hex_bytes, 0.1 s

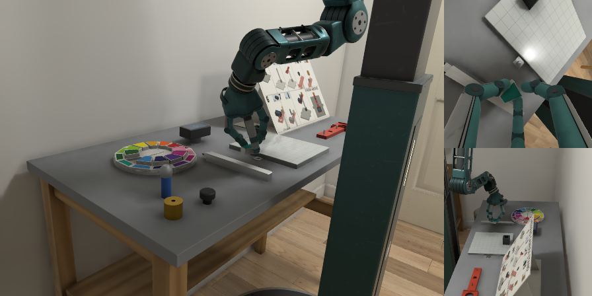R 91 255 806, 32 92 22, 88 -20 -44, 26, tips 0 -24 152, 13 8 150, -21 12 153. Base. Camera 317, 2 32 95, 100 -5 0

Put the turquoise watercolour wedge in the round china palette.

7B97EC7D27B77CF8C5EC5800800800800800800800800800800800800
